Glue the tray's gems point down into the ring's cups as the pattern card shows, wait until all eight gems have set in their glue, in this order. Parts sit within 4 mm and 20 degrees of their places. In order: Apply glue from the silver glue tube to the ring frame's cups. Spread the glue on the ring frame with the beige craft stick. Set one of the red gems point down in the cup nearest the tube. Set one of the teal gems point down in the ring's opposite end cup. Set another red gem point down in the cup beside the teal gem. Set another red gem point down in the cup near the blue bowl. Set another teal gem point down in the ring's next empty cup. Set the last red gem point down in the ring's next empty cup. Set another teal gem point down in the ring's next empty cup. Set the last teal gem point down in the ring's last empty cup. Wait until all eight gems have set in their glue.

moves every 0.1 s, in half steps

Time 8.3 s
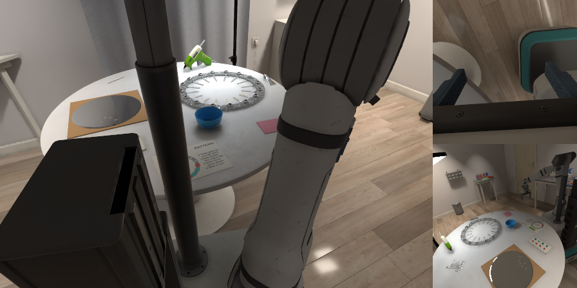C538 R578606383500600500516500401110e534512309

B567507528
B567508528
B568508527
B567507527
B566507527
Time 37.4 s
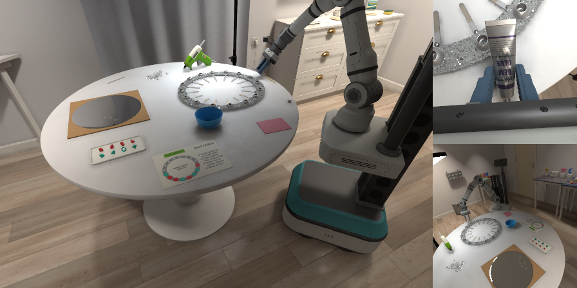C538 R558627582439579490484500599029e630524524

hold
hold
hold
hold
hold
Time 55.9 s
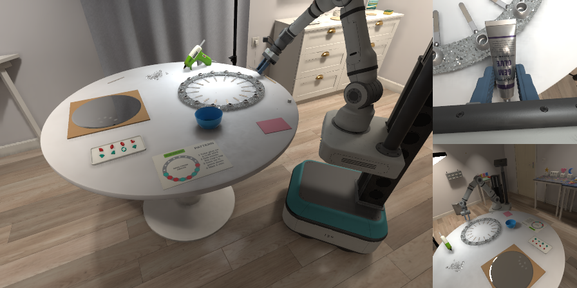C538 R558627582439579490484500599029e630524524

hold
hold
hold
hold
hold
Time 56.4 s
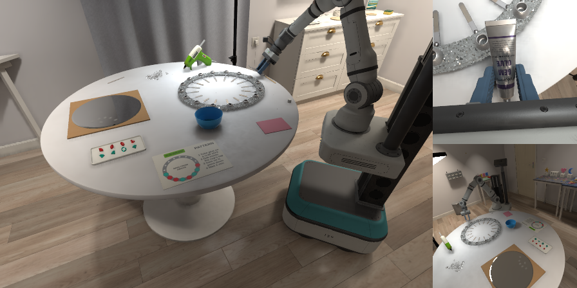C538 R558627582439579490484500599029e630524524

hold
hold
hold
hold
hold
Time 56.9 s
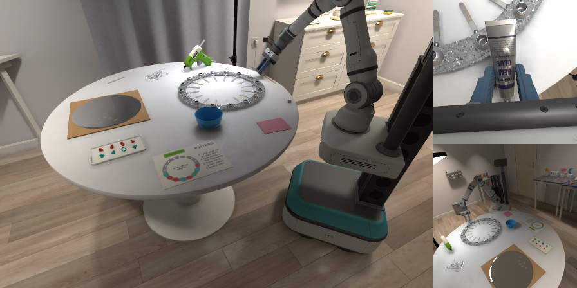C538 R558627582439579490484500599029e630524524

hold
hold
hold
hold
hold
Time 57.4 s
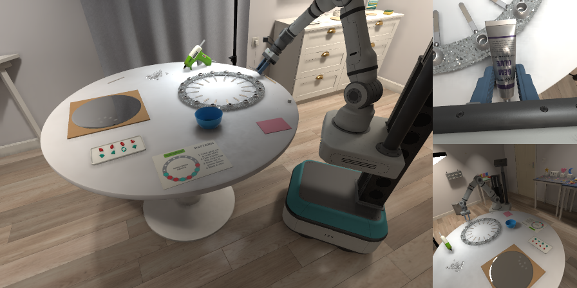C538 R558627582439579490484500599029e630524524

hold
hold
hold
hold
hold
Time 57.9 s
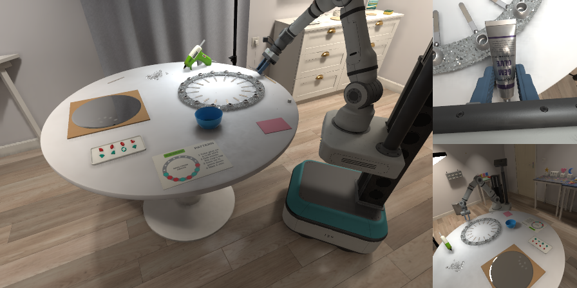C538 R558627582439579490484500599029e630524524

hold
hold
hold
hold
hold
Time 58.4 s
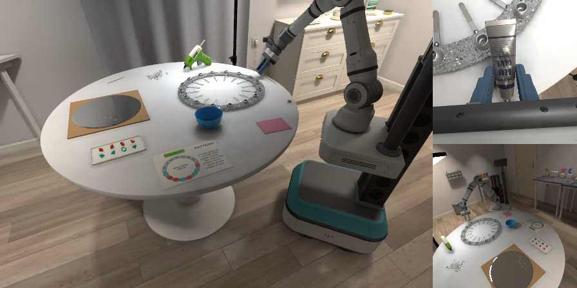C538 R558627582439579490484500599029e630524524

hold
hold
hold
hold
hold
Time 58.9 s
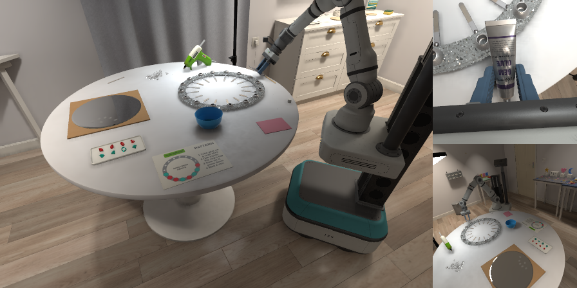C538 R558627582439579490484500599029e630524524

hold
hold
hold
hold
hold
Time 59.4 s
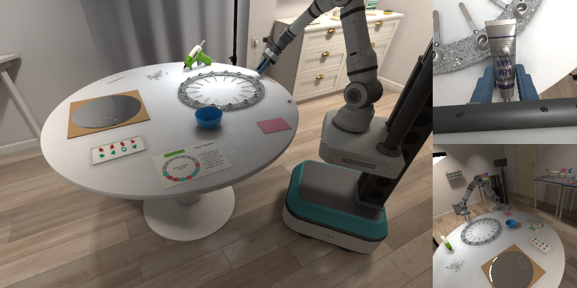C538 R558627582439579490484500599029e630524524

hold
hold
hold
hold
hold
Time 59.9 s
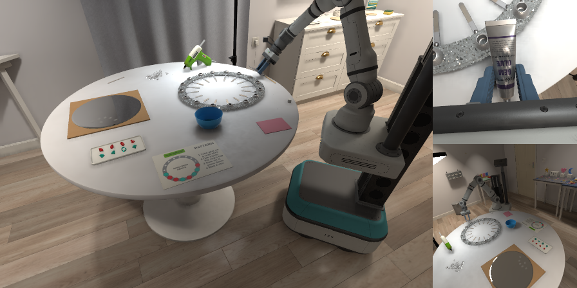C538 R558627582439579490484500599029e630524524

hold
hold
hold
hold
hold
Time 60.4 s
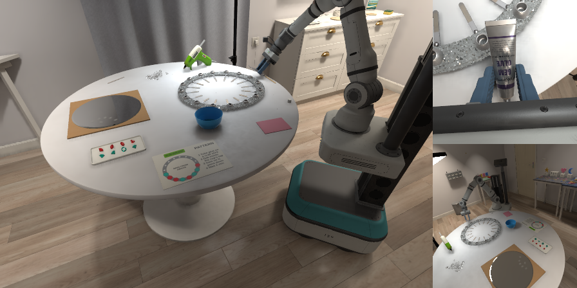C538 R558627582439579490484500599029e630524524

hold
hold
hold
hold
hold
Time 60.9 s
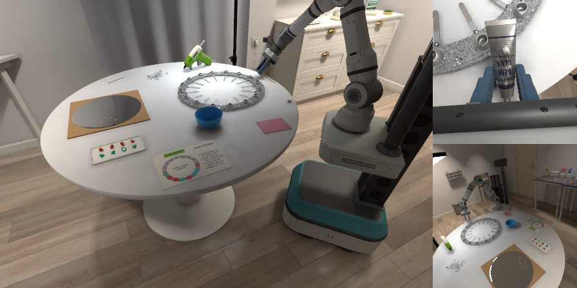C538 R558627582439579490484500599029e630524524

hold
hold
hold
hold
hold
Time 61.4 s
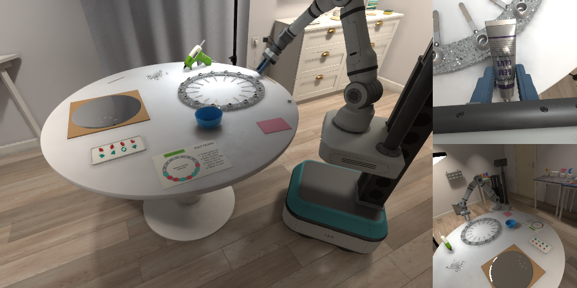C538 R558627582439579490484500599029e630524524

hold
hold
hold
hold
hold
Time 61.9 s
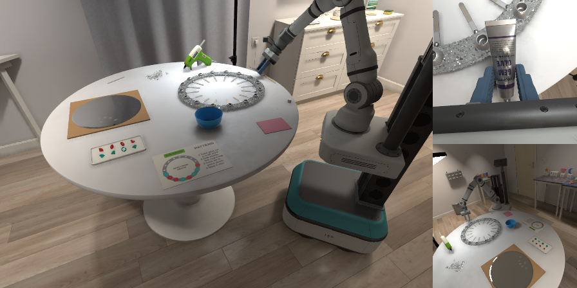C538 R558627582439579490484500599029e630524524

hold
hold
hold
hold
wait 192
R498486496503498500508
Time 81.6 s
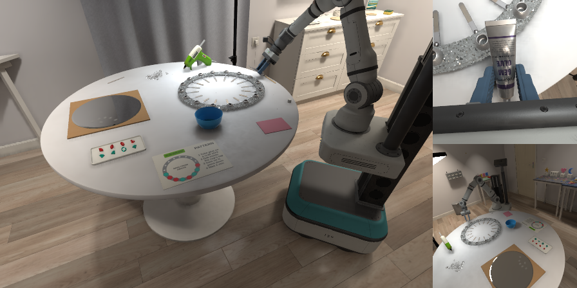C538 R558627582440579490483500599029e630524524

R496472492507492498500
R496464482519476491500
R497466473531458485500
R500472466540442480500
R504476464545430476500
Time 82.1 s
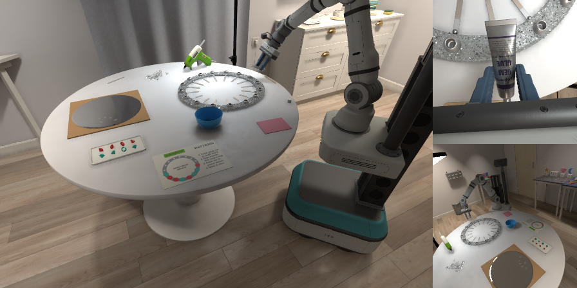C538 R558620576452587491452482586030e631520516

R509480464545422473500
R513486465540420472500
R515502469536418472500
R516520472530416470500
R520538480524416471500
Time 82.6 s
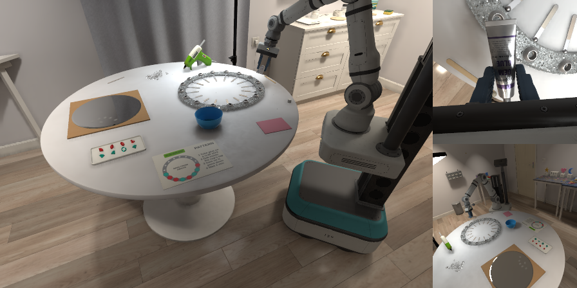C538 R561620568480598496405481524030e629518510

R525546486520418470500
R525548493513426472500
R520544497509438477500
R511540498503462485500
R504534498502482494500
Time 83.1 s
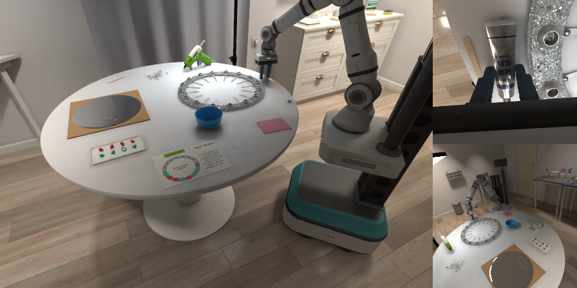C538 R565630567499600500404499473030e622521512

R500524497
R498512499500500500510
hold
hold
hold
hold
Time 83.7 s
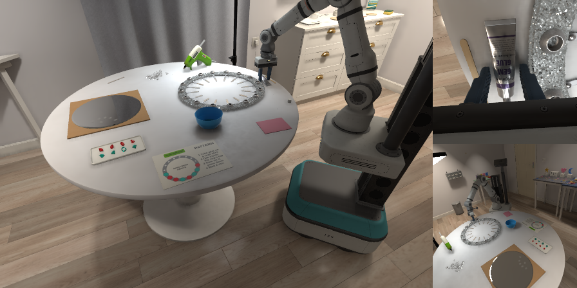C538 R565633567500600500404500471040e621522513

hold
R502480501
R505460504500498500480
R521456518500492500500
R540472534500486500500
R543490539500486500500
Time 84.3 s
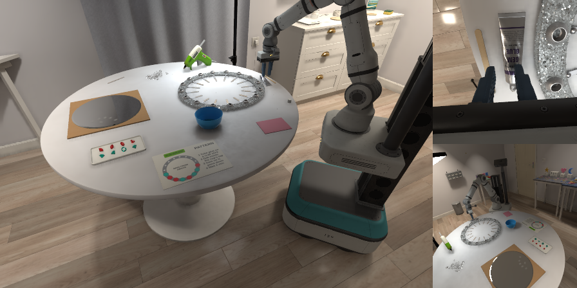C538 R569627570500600500406500467021e625520512

R535498530500490500500
R520502517
hold
hold
hold
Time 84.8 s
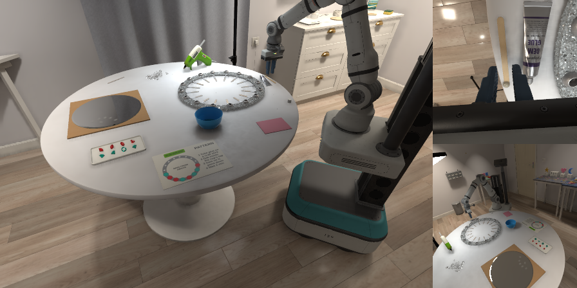C538 R574627574500600500407500462020e626520513

R500502500
R498506499
R498510499
R498512499
R500512500
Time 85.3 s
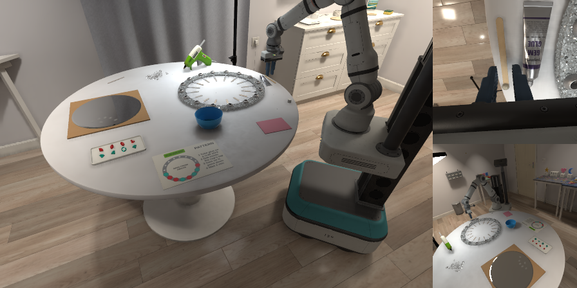C538 R574628574500600500407500462020e626521514

R500512500
R500512500
R500512500
R500512500
R500512500
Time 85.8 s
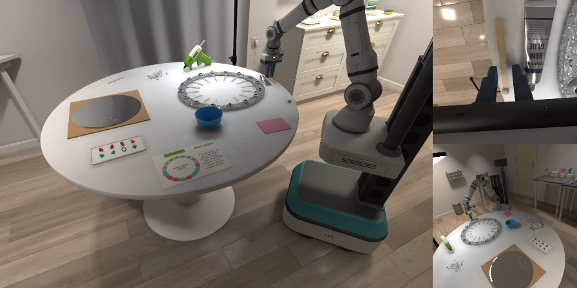C538 R574632574500600500407500462020e625521515

R500512500
R500510500
R500508500
R500508500
R500506500
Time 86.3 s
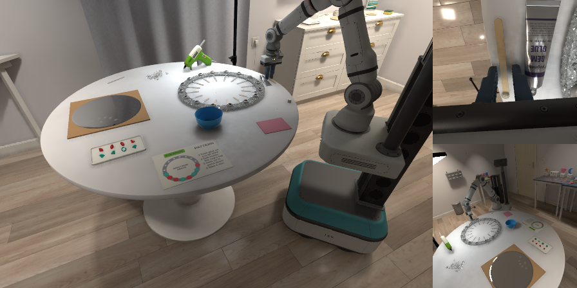C538 R574634574500600500407500462020e624522516

R500506500
R500506500
R500506500
R500500500
hold
hold
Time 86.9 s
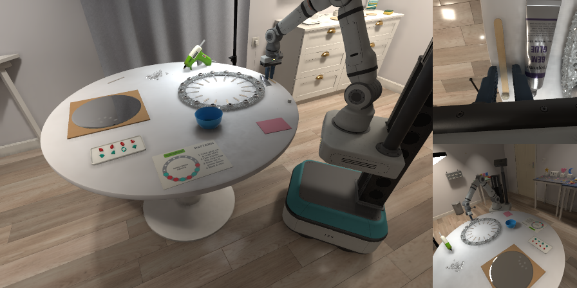C538 R574635574500600500407500462020e624522516

hold
hold
hold
R500500500500500500489
hold
hold
hold
R500500500500500500497
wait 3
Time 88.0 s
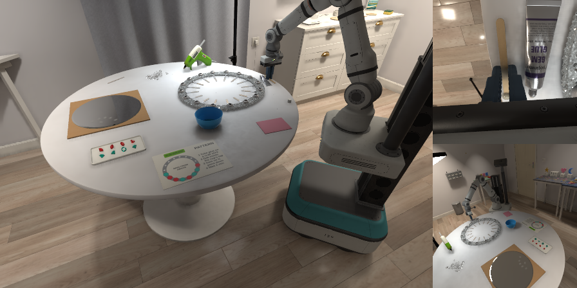C538 R574635574500600500407500462009e624522516

R497484498
R490466493500502500500
R473442483499508504500
R452432470498516506500
R424438452494522508500
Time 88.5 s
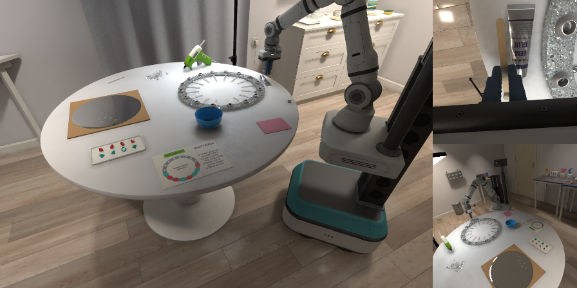C538 R568625571498600499405498468009e625520512

R400456437491528508500
R386476429490534510500
R382488428489538512500
R382494431486540512500
R381496432485542514500
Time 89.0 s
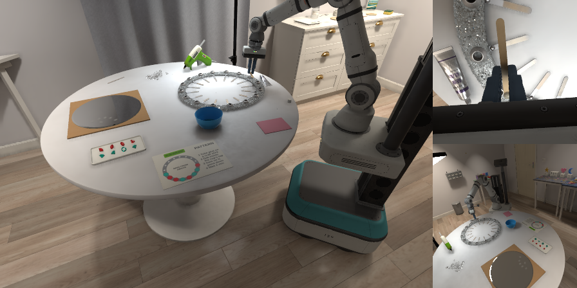C538 R541618554488599493401488497009e617522508

R382494434483544513500
R384494435482544511500
R386494439479544512500
R385492440479544512500
R385490443477544511500
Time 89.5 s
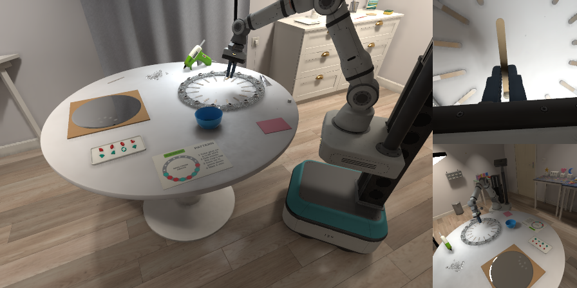C538 R512616538475596484409482537009e604528507

R385492443478544509500
R387492444477542508500
R387492444477540508500
R386492446475538507500
R387494444475536507500
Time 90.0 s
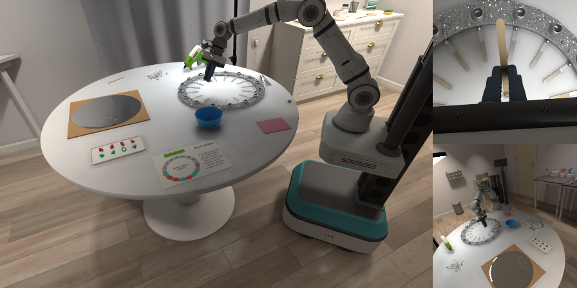C538 R483614524463590477429488569009e590538505

R388496443478532506500
R390498444479528505500
R401508449482524504500
R418518457488518503500
R447524471492510504500
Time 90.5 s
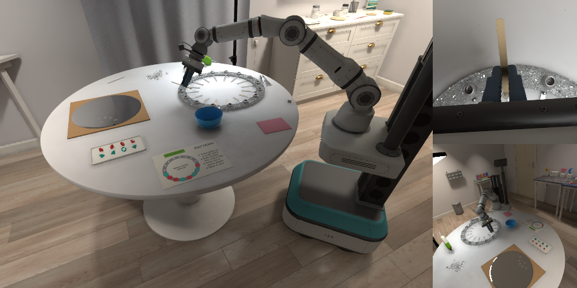C538 R458615510455585473447499585009e574555502

R472526484496504502500
R490518497
hold
hold
hold
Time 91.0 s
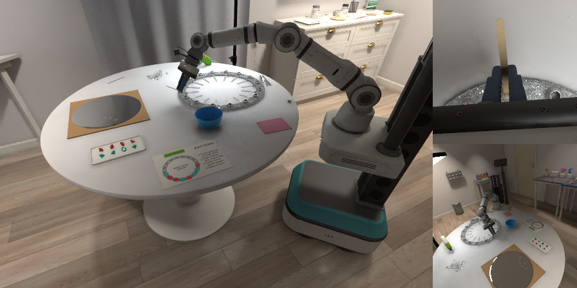C538 R454619508454584472448500586009e571559502

hold
R496508502
R493516502
R495522504
R502518504
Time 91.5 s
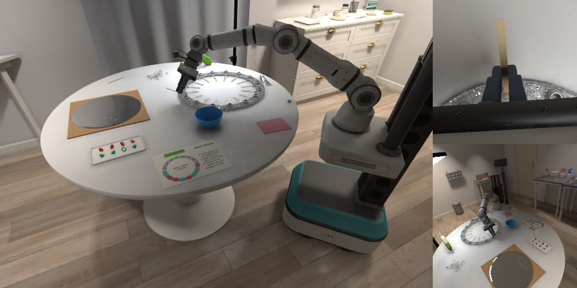C538 R453622509454584472448500586009e570561502

R506512505
R506506505
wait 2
R502500501
hold
R498496499
R497490498
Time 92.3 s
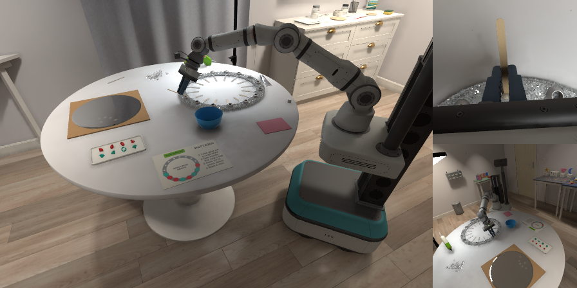C538 R454623510453584472448500586009e571560503

R503480490
R513472482
R532472466
R547480453
R553492445
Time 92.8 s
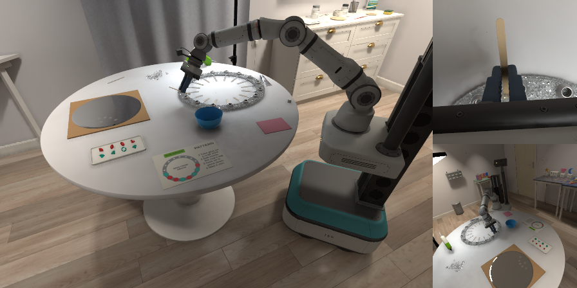C538 R458619505453584472448500586009e576551499

R547498450
R534508463
R522508477
R512506491
hold
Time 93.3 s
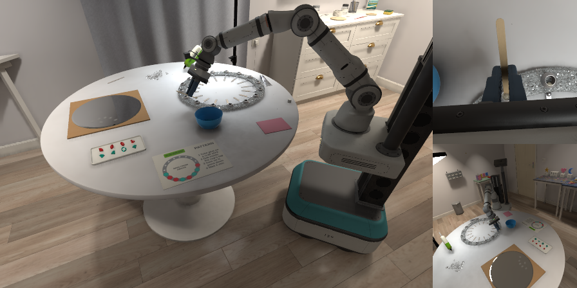C538 R467619495453584472449500586009e582543495

hold
hold
R502508501
R503516502
R505520504
R505516504
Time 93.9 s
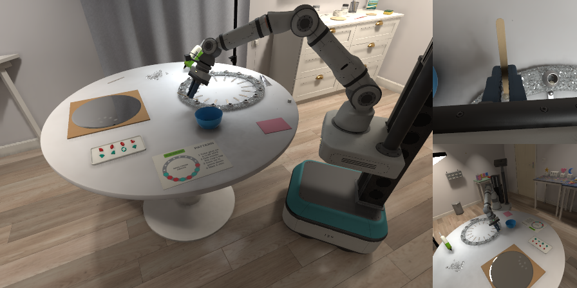C538 R468622496454584472448500586009e582543495

R505512504
R505508504
R503504502
hold
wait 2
R498496499
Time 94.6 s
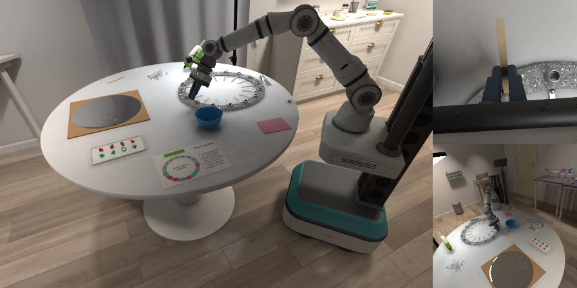C538 R469624496453584472448500586009e582543495

R497490498
R505480494
R519472487
R545472479
R564480470
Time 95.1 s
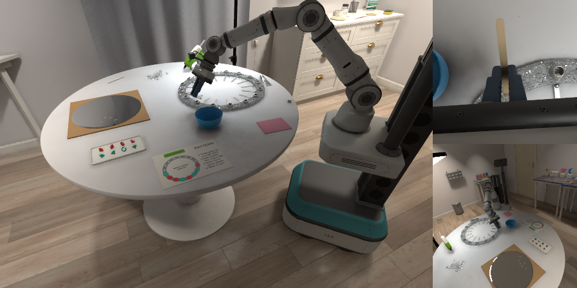C538 R474619493453584472449500586009e586539494

R571492468
R565500468
R547506477
R529508487
R514508495
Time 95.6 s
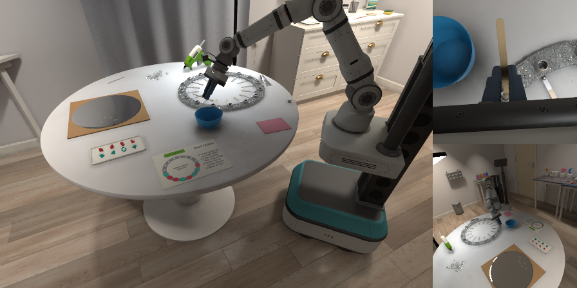C538 R486619487453584472449500586009e597529490

hold
hold
hold
R500506500
R503514500
R504520501
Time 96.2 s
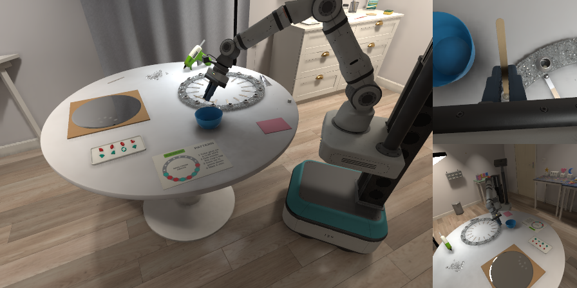C538 R487621487454584472448500586009e596529490

R506518502
R505512504
R505508504
hold
R502500501
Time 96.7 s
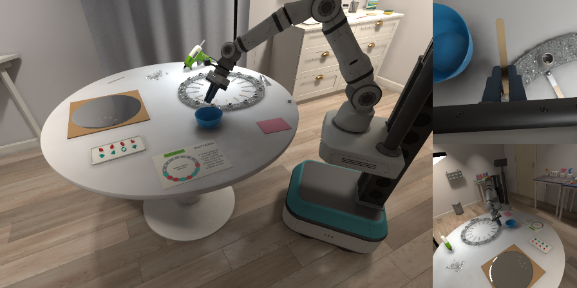C538 R488624488454584472448500586009e596530490

R498494499
R497490498
R505480496
R518472499
R544472500
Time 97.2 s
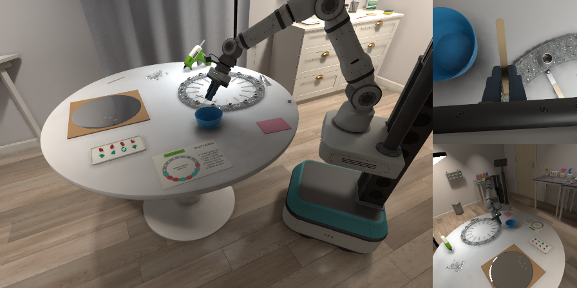C538 R490619487453584472448500586009e598528490

R564482500
R573492499
R566500498
R547508500
R530510500
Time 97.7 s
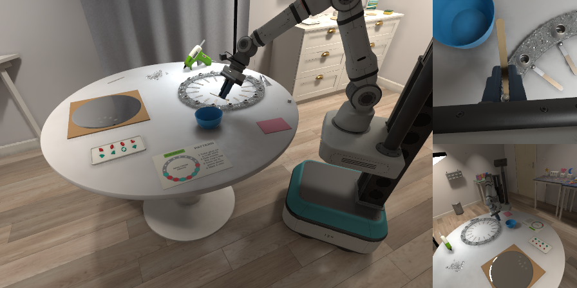C538 R505619487453584472449500586009e610521489

R514506501
hold
hold
hold
R503508500
R503516500
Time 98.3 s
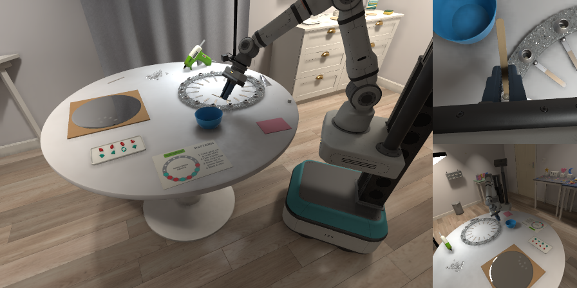C538 R506620487453584472448500586009e611521489

R504520501
R505518504
R506512505
R505508504
hold
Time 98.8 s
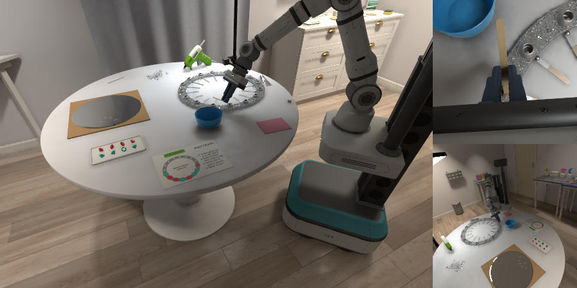C538 R507624488454584472448500586009e610521489

R502500501
R498496499
R497490498
R504480501
R520472507
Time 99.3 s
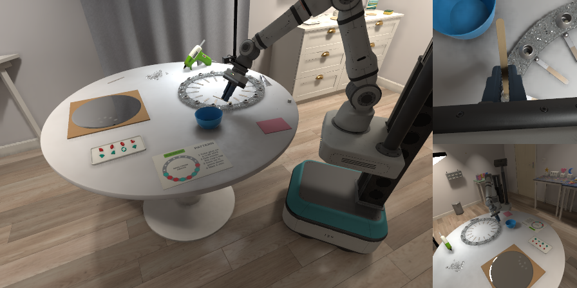C538 R508621488454584472448500586009e611521489

R544474518
R561482525
R568492530
R563500526
R546506519
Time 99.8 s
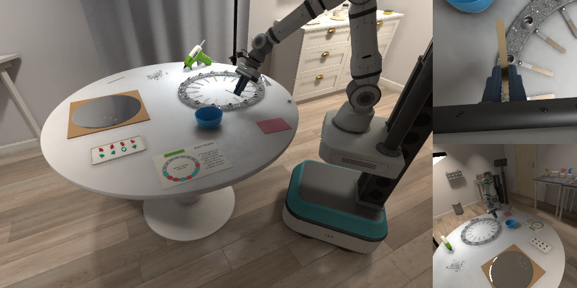C538 R522618494453584472449500586009e623516489

R529508511500500500500
R514508505
hold
hold
hold
R502506501
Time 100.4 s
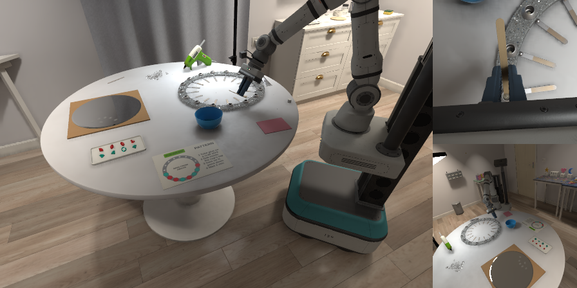C538 R525619495453584472449500586009e625515490

R502514501
R503520502
R505518504
R506512505
R505508504
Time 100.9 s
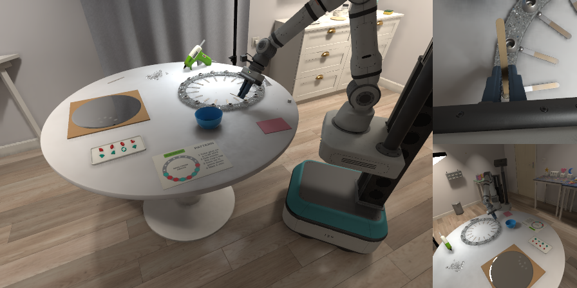C538 R526623496453584472449500586009e623516490

hold
hold
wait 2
R498496499
R497490498
R502478504
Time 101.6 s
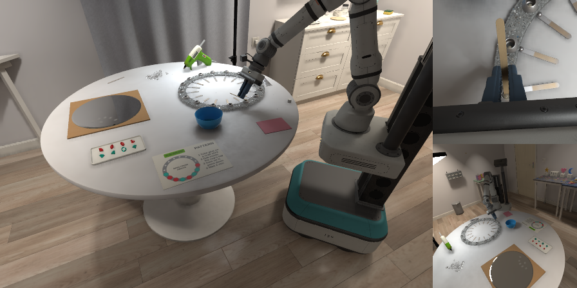C538 R526623496453584472448500586009e624516490

R512472514
R531474532
R547482547
R551492555
R546500549
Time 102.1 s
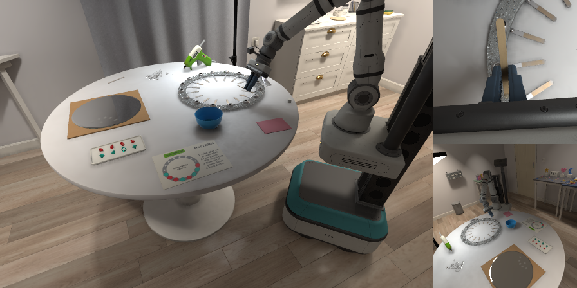C538 R535618506453584472449500586009e631514491

R532506534
R521508523
R510506510
hold
R500500500
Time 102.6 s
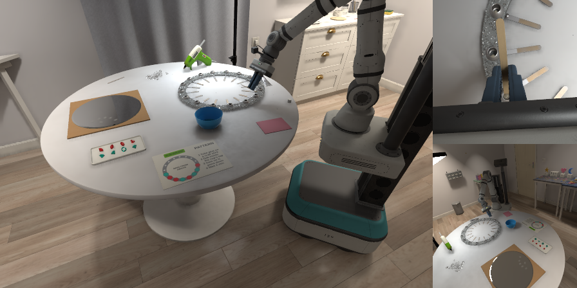C538 R539619509453584472449500586009e633514492

hold
hold
R500508500
R502516501
R503520502
R505516504
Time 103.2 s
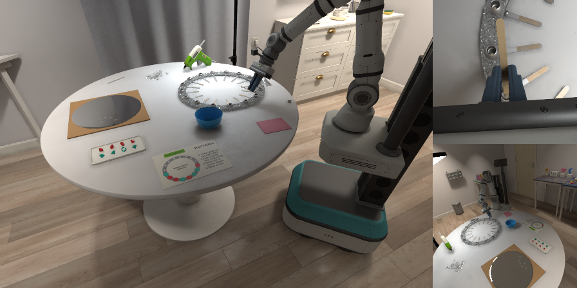C538 R539622510453584472449500586009e631514493

R506512502
R506508502
R503504502
hold
hold
